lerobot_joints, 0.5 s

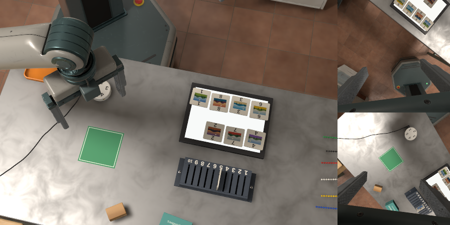R joints 93 42 -70 89 -88 112 -131, 647 -289 277, 0 0 -100, 0 100 0, 128. L joints 93 36 -71 108 -81 109 -106, 559 171 273, 0 0 -100, 0 -100 0, 128. Torso joints 731. Camera 1091 -371 1248, -33 20 -92, 54 84 -1
{"right_j1.pos": 92.5, "right_j2.pos": 41.6, "right_j3.pos": -69.8, "right_j4.pos": 89.4, "right_j5.pos": -88.4, "right_j6.pos": 111.8, "right_j7.pos": -131.5, "right_grip.pos": 100, "left_j1.pos": 93.2, "left_j2.pos": 35.9, "left_j3.pos": -70.5, "left_j4.pos": 107.6, "left_j5.pos": -80.9, "left_j6.pos": 109.4, "left_j7.pos": -106.3, "left_grip.pos": 100, "t1.pos": 730.8}

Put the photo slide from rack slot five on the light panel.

{"right_j1.pos": 96.2, "right_j2.pos": 33.6, "right_j3.pos": -85.2, "right_j4.pos": 69.4, "right_j5.pos": -76.9, "right_j6.pos": 104.8, "right_j7.pos": -116.2, "right_grip.pos": 88, "left_j1.pos": 93.2, "left_j2.pos": 35.8, "left_j3.pos": -70.6, "left_j4.pos": 107.4, "left_j5.pos": -80.9, "left_j6.pos": 109.4, "left_j7.pos": -106.4, "left_grip.pos": 100, "t1.pos": 730.6}
